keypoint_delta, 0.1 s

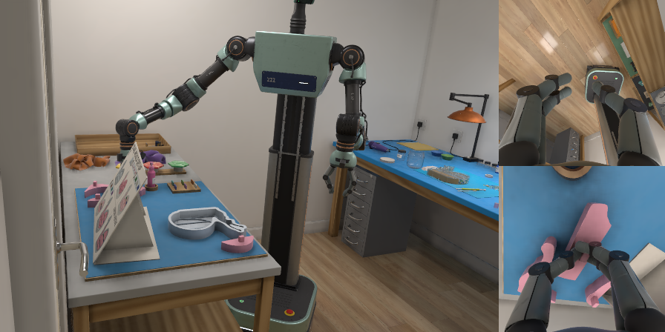R -453 633 1724, 5 99 -13, 76 -12 -64, 0, tips 0 -8 144, 12 -1 142, -12 12 147. L 352 501 1459, 0 100 0, -96 0 29, 30, tips 0 24 146, 12 -23 147, -12 -23 147. Base. Camera 691, 2 29 96, 100 -8 0

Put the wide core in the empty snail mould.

R500494500t500520489i500492496m500476488 L500500500505500499496500502t500501500i500500500m500500500 B500500500
